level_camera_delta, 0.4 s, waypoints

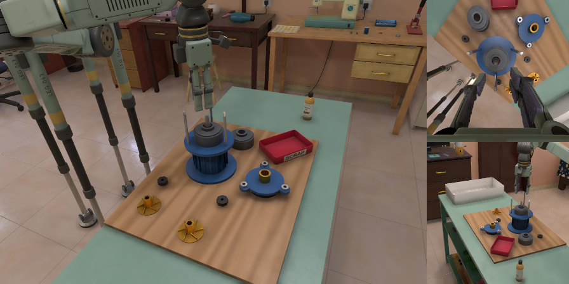R -55 324 643, -1 100 0, 36 0 -93, 48. Base. Camera 572, -4 58 81, 100 6 0

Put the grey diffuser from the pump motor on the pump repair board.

R513560513500500499500 B500500500
